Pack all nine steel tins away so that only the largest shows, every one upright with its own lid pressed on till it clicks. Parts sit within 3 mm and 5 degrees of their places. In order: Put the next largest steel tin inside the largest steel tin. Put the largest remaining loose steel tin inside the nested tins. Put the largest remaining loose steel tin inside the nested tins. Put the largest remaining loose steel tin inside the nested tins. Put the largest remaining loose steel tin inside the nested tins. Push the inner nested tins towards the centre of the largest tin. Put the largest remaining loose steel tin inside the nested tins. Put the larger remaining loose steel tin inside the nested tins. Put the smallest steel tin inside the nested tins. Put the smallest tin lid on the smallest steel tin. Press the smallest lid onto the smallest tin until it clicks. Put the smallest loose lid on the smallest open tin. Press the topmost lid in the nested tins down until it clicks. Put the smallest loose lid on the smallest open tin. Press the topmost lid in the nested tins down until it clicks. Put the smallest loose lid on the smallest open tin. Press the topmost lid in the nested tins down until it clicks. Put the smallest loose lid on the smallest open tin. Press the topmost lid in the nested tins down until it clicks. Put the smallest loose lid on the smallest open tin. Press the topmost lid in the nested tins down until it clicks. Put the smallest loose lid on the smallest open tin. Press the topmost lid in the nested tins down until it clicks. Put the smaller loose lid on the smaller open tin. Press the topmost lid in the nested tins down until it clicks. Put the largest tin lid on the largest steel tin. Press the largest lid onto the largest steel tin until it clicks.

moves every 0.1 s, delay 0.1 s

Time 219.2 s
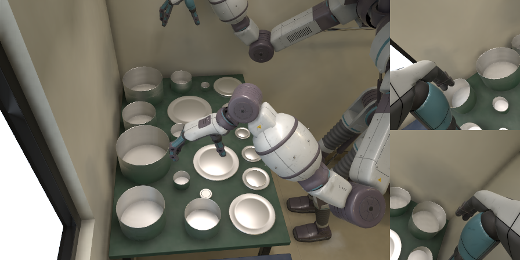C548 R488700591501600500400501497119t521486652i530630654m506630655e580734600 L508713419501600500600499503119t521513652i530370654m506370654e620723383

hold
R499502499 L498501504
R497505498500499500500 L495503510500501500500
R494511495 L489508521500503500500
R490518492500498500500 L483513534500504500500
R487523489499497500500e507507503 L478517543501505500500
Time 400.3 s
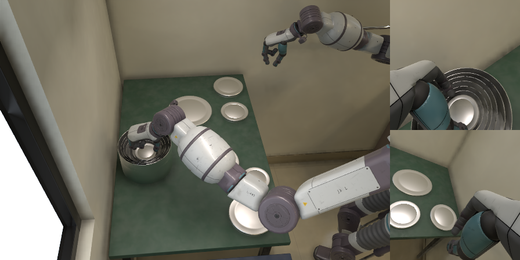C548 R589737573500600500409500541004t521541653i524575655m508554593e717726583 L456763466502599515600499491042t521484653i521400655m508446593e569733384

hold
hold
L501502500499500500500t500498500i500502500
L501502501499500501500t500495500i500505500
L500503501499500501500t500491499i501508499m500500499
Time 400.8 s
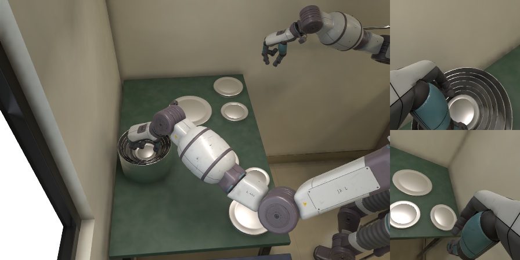C548 R589737573500600500409500541004t521541653i524575655m508554593e717726583 L456763466502599514600500491040t521483654i521401655m508446593e569732384

L500503501499500501500t500499500i500501500m500500501
Lt500499500i499500500m500500501
Lt500501500i500499500
Li500501500
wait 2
L500504500
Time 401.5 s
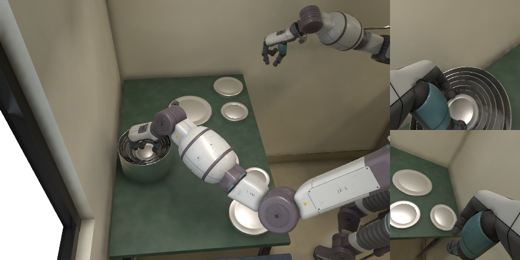C548 R589737573500600500409500541004t521541653i524575655m508554593e717726583 L456764467501599513600501491034t521479653i522405654m508446593e569733384

L500509500
L500513500
L500513499
L500520499
L500527499
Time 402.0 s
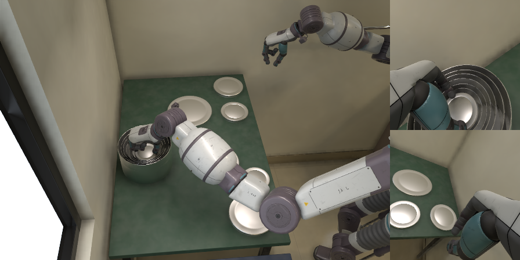C548 R589737572500600500409500541004t521541653i524575655m508554593e717726583 L456766466500599514600501491034t521479653i522405654m508446593e569733384

L500527499
L499526499
L499518499m500500499
L499509500m500500498
L499500500
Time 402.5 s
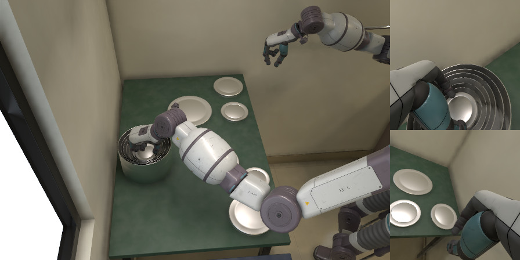C548 R590738572500600500409500541004t521541653i524575655m508554593e717726583 L457766466501599514600500491034t522478652i522404654m508445593e569733385

L499493500
L500492500m500500499
L500492501500500501500m500500502
L501497500m500500502
hold
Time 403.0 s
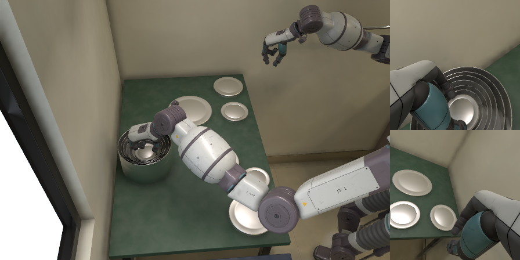C548 R589737573500600500409500541004t521541653i524575655m508554593e717726583 L456764467501599513600501491034t522479653i522405655m508446592e569733384

hold
hold
L500502500
L500502500
hold
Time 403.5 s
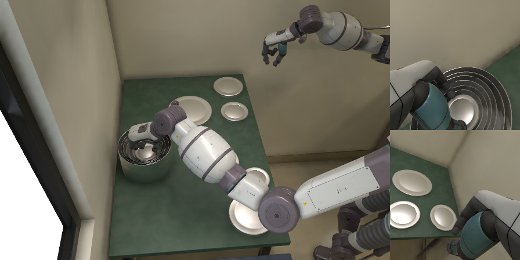C548 R589737573500600500409500541004t521541653i524575655m508554593e717726583 L456764467501599513600501491034t522479653i522405655m508446593e569733384

hold
L500494500t500502500i500498500
L501485500t500506500i500494500
L502472500500501500500t500509500i500491500
L507466499500502500500t500511500i500490500e492490493
L520467496499507500500t500511500i500489500
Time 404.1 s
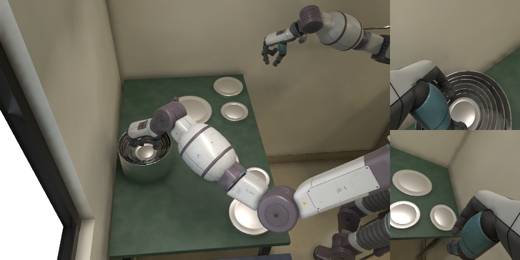C548 R589737573500600500409500541004t521541653i524575655m508554593e717726583 L457758467501599513600501490042t522484653i522400655m508446593e568732384

L535477493499511500500t500511500i500489500
L548490491499516500500t500511500i500489500
L554498490499518500500
L557505490499519499500
L557509491499519498500
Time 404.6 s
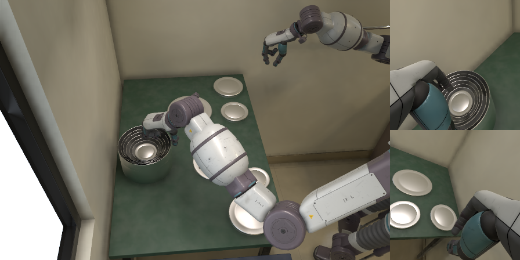C548 R589737573500600500409500541004t521541653i524575655m508554593e717726583 L475748464501599511596502470067t522501653i521382655m508446593e572734370

L557511491499519498500
L557511490500519499500
L558511490500520499500
L558511490500520498500
L557510490500519498500
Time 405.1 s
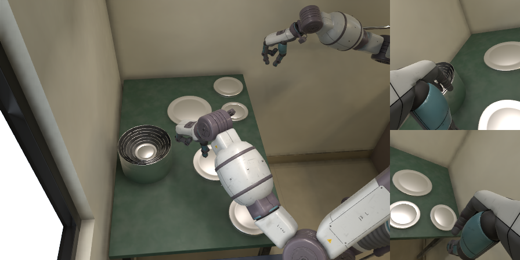C548 R589737573500600500409500541004t521541653i524575655m508554593e717726583 L504752459504600509581502441069t522502653i521382655m508446593e583739351

L557511490500519498500
L557511491500519498500
L557511491500519498500
L557512490500519498500
L556513490500519497500
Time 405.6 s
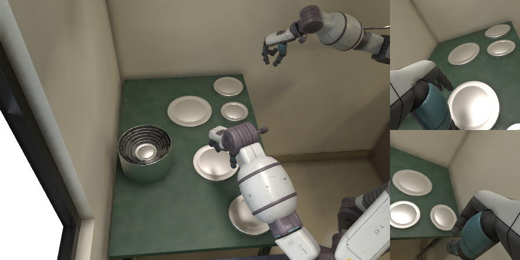C548 R589737573500600500409500541004t521541653i524575655m508554593e717726583 L533757455508600506557501418069t522502653i521382655m508446593e594738334

L555516491501519497500
L552520492501518498500
L541526493500514498500
L527529495500509498500
L513528498
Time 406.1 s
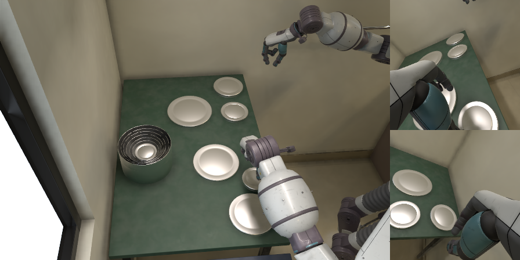C548 R589737573500600500409500541004t521541653i524575655m508554593e717726583 L559765450511599504529500404069t522502653i521382655m508446593e603735322

L504522500
L500512500
hold
L500501500500501500500
L500500500
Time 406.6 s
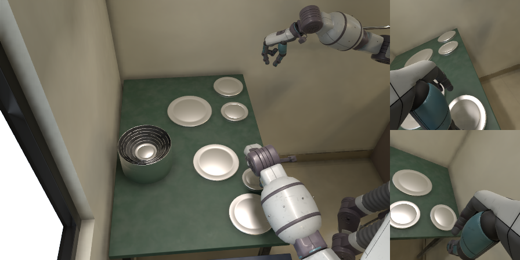C548 R589737573500600500409500541004t521541653i524575655m508554593e717726583 L563774450513599503526500403069t522502653i521382655m508446593e607737321

hold
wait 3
L500499500
hold
hold
hold
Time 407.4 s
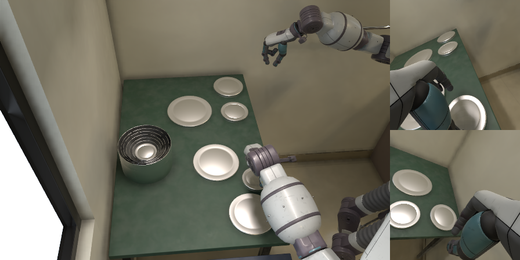C548 R589737573500600500409500541004t521541653i524575655m508554593e717726583 L563774450513599503525500403069t522502653i521382655m508446593e606736321

L501502500
L501505501
L501511501
L500515501
L500518500
L500517500
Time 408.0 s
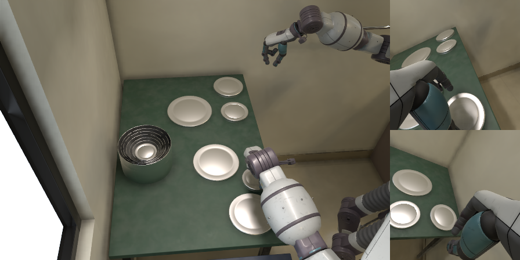C548 R589737573500600500409500541004t521541653i524575655m508554593e717726583 L563779450513599503525500403069t522502653i521382655m508446593e607738321

L500513500
L500508500
hold
hold
hold
Lt500499500i500504500
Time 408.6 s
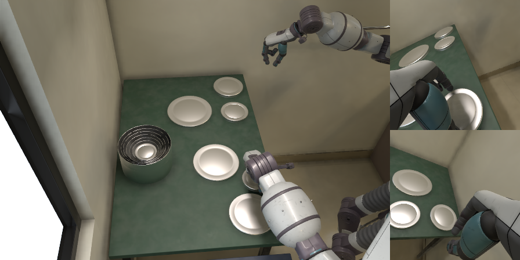C548 R589737573500600500409500541004t521541653i524575655m508554593e717726583 L563784450513599503525500403068t521503653i521384654m508446593e609739321

Li500507500
Lt500498500i500501500
Lt500491501i500504501m500500498
L500501500m500500497
Lt500491501i500506501m500500496
hold
L500501501i500506501
L500500501t500492501i501507501m500500499
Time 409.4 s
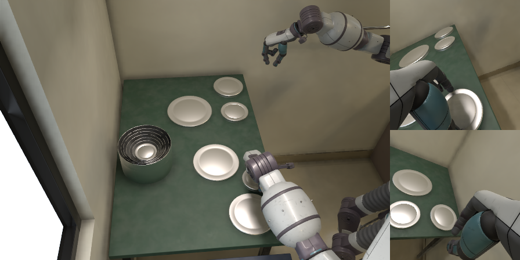C548 R589737573500600500409500541004t521541653i524575655m508554593e717726583 L563783450513599503525500403064t522499653i521385655m508445589e609739321

L500500500t500491501i501507501m500500498
L500500500t500492500i501507500
Lt500493500i500506500m500500498
L500500500t500493500i500507500
Lt500492500i500507500m500500498
L499499500t500491500i500508500
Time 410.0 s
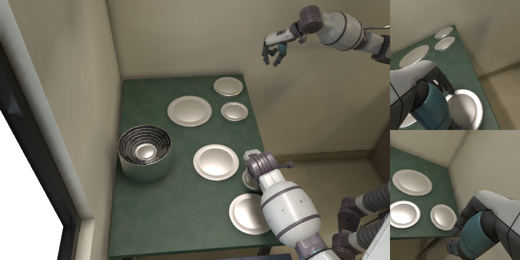C548 R589737573500600500409500541004t521541653i524575655m508554593e717726583 L563783450513599503525500403052t522491654i522393656m508445586e609739321

L500498500t500490500i500509500
Lt500489500i501510500m500500499
Lt500488500i501511500m500500498
Lt500487500i501512500
Lt501486499i501513499
Lt501485499i501514499m500500499
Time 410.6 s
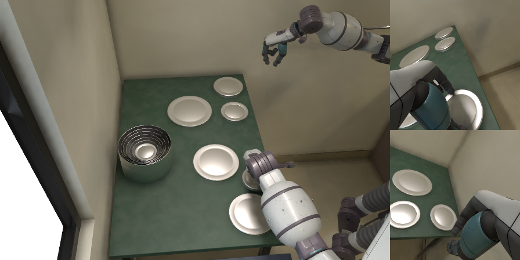C548 R589737573500600500409500541004t521541653i524575655m508554593e717726583 L563782450513599503525500403052t521491654i522393655m508445583e609739321

L500497500t501484499i501516499
L500492500
L497482500500499500500t501482499i501518500m500499498
L494470501500498500500
L485462502500495500500t501480499i501520500
L473460504500491500500
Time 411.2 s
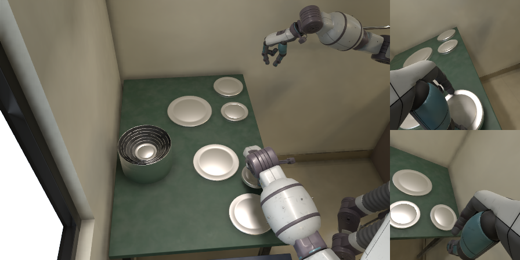C548 R589737573500600500409500541004t521541653i524575655m508554593e717726583 L562775450513599503527500404052t521491654i522393655m508445581e606737321

L461463506500487500500t501478499i502522499m500500499
L453469508500485500500
L448476508500483500500
L446481509500482500500
L445484509500482500500e481505530
